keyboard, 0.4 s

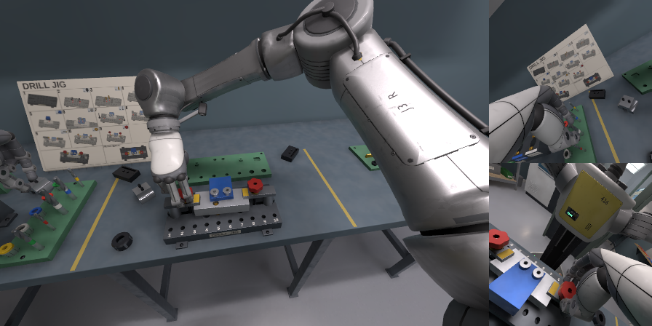R -144 351 292, 0 100 0, 18 0 -98, 28, tips 15 27 134, 28 69 135, 8 72 135, -11 46 60. L -437 272 259, 0 100 0, 38 0 -93, 6, tips 16 -34 134, 17 -67 135, 7 -47 80, -11 -43 71. Base. Head -9 41. Camera 465, 0 66 75, 100 0 0

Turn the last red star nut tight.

R> x1 thumb 1 -34 12 index 4 16 5 middle 1 16 6 L> x1
